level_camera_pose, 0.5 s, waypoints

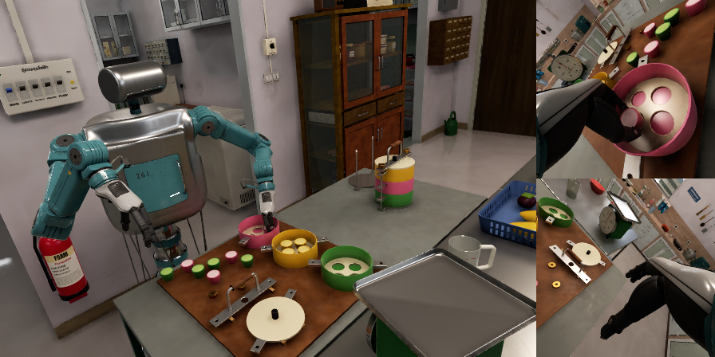R -368 413 737, 0 100 0, 77 0 -64, 96, tips 15 -12 123, 21 106 124, 4 106 125. L -75 671 1136, 0 100 0, -11 0 99, 23, tips 15 -19 125, 15 -70 126, 7 -45 63. Base. Camera 714, -4 38 92, 99 11 0
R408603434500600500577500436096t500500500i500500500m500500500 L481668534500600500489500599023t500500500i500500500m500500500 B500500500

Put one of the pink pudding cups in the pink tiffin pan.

L481667534500600500489500599024t500501500i500499500
